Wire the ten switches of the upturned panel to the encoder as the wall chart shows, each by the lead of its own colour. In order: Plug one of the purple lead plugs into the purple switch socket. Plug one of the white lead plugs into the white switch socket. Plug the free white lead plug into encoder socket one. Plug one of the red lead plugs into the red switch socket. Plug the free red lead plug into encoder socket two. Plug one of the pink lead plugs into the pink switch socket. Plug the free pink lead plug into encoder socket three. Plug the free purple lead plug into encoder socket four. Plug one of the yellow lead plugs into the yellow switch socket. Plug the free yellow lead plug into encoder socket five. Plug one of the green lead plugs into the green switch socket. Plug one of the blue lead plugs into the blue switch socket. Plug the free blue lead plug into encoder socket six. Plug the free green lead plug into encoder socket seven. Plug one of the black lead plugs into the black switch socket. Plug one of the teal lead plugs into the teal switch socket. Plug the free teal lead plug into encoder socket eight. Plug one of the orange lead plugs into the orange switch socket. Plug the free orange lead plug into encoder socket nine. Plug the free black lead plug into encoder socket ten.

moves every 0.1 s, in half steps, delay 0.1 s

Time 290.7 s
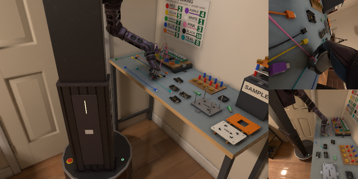C532 R530661542469590470569500428000t515528590i516546591m505536559r492534553l482533548e467590584

Rr500500498l500500498
Ri504484488m500500497r500500498l500500498
hold
Rt502517490i504483487m500500497r500500498l500500498
hold
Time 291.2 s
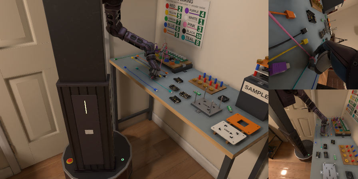C532 R530661542469590470569500428000t515529590i516546592m505536555r492534550l482533545e467590584

R500500500
Rm500501499r499501499l500501499
hold
hold
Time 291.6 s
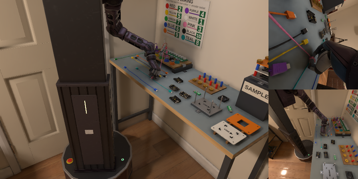C532 R531661542469590470569500428000t515528590i516546592m505537553r492534548l482534544e468590584

R501486498502494497500e496486512
R507474500505486493500m500501500r500501499l500501499e495474524
R521470505507476490500e501468530
R540476509508466489500e516472529
